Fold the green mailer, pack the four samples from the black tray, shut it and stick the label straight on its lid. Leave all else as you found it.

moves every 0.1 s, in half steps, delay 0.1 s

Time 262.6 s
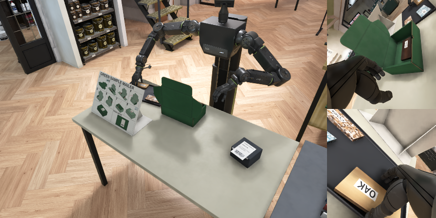C538 R438751648500600501455501411076t512493604i518582605m503582605r489583602l477582589e484666718 L575716540483597481598518505035t512485604i518437605m503437605r489436602l477434592e674696567

Rt502516502
hold
R502500498t502516502
R502496500t502516502
R502494500t502516502
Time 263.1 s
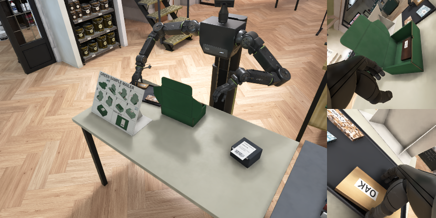C538 R438750648501600501455501411075t512495604i518582605m503582605r489583602l477582589e484666718 L575716540483597481598518505035t512485604i518437605m503437605r489436602l477434592e674696567

R502494500
R499496494t502510501
R498498488t502507501
R494500485t502504500
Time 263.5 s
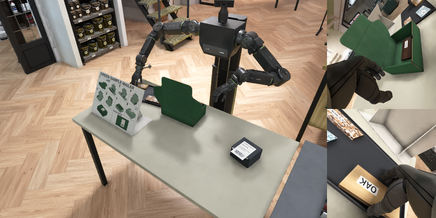C538 R438750648500600501455501411066t513504606i518582605m503582605r489583602l477582589e484666719 L575716540483597481598518505035t512485604i518437605m503437605r489436602l477434592e674696567

R494504485t502503500e492506485
Rt502502500
Rt502502500
R501502496t502503501
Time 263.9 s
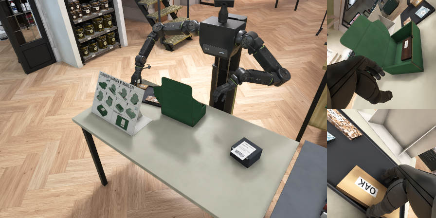C538 R437750646500600501455501411069t513500605i518582605m503582605r489583602l477582589e484666717 L575716540483597481598518505035t512485604i518437605m503437605r489436602l477434592e674696567

Rt501503501
Rt501503501
Rt501503500
R502500500t501502500
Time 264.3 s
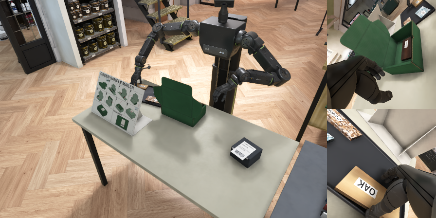C538 R437750646500600501455501411071t513498605i518582605m503582605r489583602l477582589e483666717 L575716540483597481598518505035t512485604i518437605m503437605r489436602l477434592e674696567

R504496501498496502500
R502490502498492502500
R488486508498490500500t501502500
R473486514500492500500t501501500
R461490518t499498500
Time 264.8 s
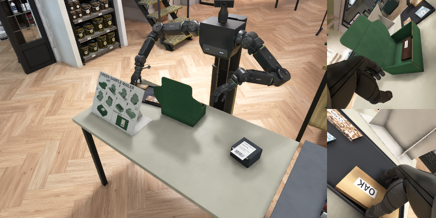C538 R436749646500600500458500409070t514500605i518582605m503582605r489583602l477582589e484666717 L575716540483597481598518505035t512485604i518437605m503437605r489436602l477434592e674696567

R456498519t499497500
R465506514
R480514509
R491516505
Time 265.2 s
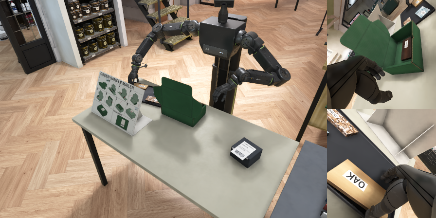C538 R430749649500600500459500409072t513497605i518582605m503582605r489583602l477582589e483668716 L575716540483597481598518505035t512485604i518437605m503437605r489436602l477434592e674696567

R498514502t500499500
R500512502
hold
Rt499501499
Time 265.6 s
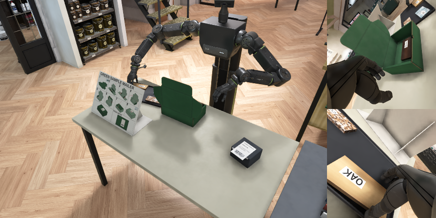C538 R429750649500600500459500409073t514496605i518582605m503582605r489583602l477582589e483669714 L575716540483597481598518505035t512485604i518437605m503437605r489436602l477434592e674696567

Rt498501499
hold
Rt498502500
R504508503
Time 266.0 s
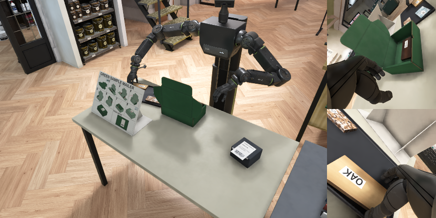C538 R429750649500600502459502409074t514495604i518582605m503582605r489583602l477582589e483669714 L575716540483597481598518505035t512485604i518437605m503437605r489436602l477434592e674696567

R502504502t497502501
R502500502t498507501i500497500m500497500r500498500l500497501
R501498504t499508500i500495500m500495500r500496500l500495502
R503500505t499506500m500495500r500496500
Rt499506500i500495500m500495500r500496500
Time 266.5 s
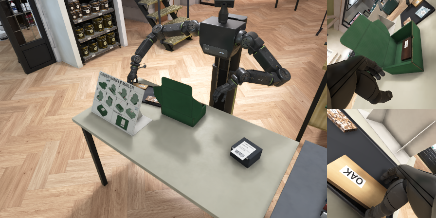C538 R429750649500600501459501409068t514498604i518578605m503579605r489580602l477576591e483669714 L575716540483597481598518505035t512485604i518437605m503437605r489436602l477434592e674696567

R505502505t499506501i500498500m500498500r500493500l500498500
R505504505t500517500i500493500m500496500r500493500l500498500
R505506505t501528499i500488500m500494500r500494500l500498500
Rt501535495i500484499m500491499l499500499
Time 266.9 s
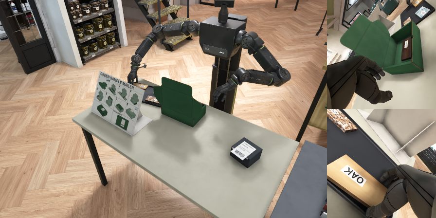C538 R429750650500600501459501409059t513502604i518573605m503575605r489573602l478571593e483669715 L575716540483597481598518505035t512485604i518437605m503437605r489436602l477434592e674696567

R502506502t502529495i500485499m500492499r500496500l499500499
Rt502528494i499483498m500491499l499499499
Rt501521497i499486499m500492499l499499499
Rt501514498i499490499m500494499l499500498
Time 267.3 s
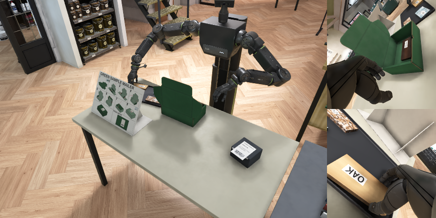C538 R429750650500600501459501409050t513510605i518571605m503573605r489570602l478567594e483668715 L575716540483597481598518505035t512485604i518437605m503437605r489436602l477434592e674696567

Rt500508500i500495500m500497500
Rt500506500i500497500m500498500r500499500
hold
hold
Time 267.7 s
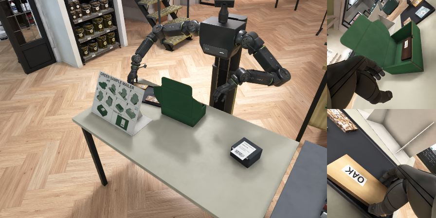C538 R429750650500600500460500409053t513507605i517572605m503572605r489569602l477568592e483669715 L575716540483597481598518505035t512485604i518437605m503437605r489436602l477434592e674696567

Rt501509500
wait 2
R502502502
R502496500
R499494496500504500500
R498494489500510500500t500506500i500498500m500499500
R495496483500514500500t500502500i500499500
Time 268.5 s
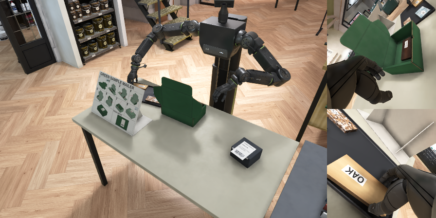C538 R429750650500600501459500409052t513508605i517572605m503573605r489569602l477568591e483668715 L575716540483597481598518505035t512485604i518437605m503437605r489436602l477434592e674696567

R495496479498516500500t500499500i500501500m500501500r500501500
Rt500498500i500501500m500501500r500502500l500502500
R498498489t500497500i500502500m500502500r500503500l500503500
R501500496500504500500t500497500i500503500m500503500r500504500l500504500
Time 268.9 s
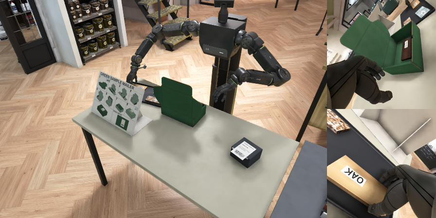C538 R428749647500600500452500412054t513506605i517573605m503573605r489570602l477569591e483669714 L575716540483597481598518505035t512485604i518437605m503437605r489436602l477434592e674696567

Rt500494500i500506500m500506500r500508500l500506500
Rt500492500i500508500m500508500r500511500l500509498
Rm500506500l500510497
hold
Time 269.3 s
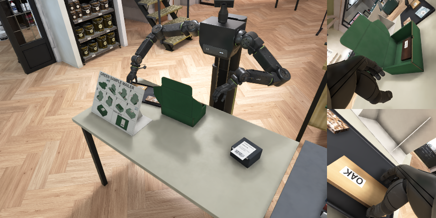C538 R428749647500600500451500413069t513499605i518580605m503580606r489580602l477577591e483669714 L575716540483597481598518505035t512485604i518437605m503437605r489436602l477434592e674696567

hold
hold
R512498498500498500500t500501500r500497500l500498501
R526498492500496500500t500509501i500496501m500498500
R545498485500492500500t500501500i500498500r500498500
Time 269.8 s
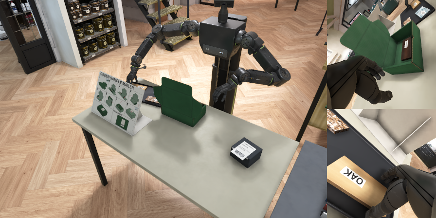C538 R428749646500600500451500413073t512497605i518582605m503582605r489582602l477583589e483669714 L575716540483597481598518505035t512485604i518437605m503437605r489436602l477434592e674696567

R556498481500490500500t500505501i500497501
R552506482t501515500i500492500m500495500
R541512487500494500500t500501500i500498500m500496500r500497500l500497501
R526516492t500498499m500495500r500495500l500496502
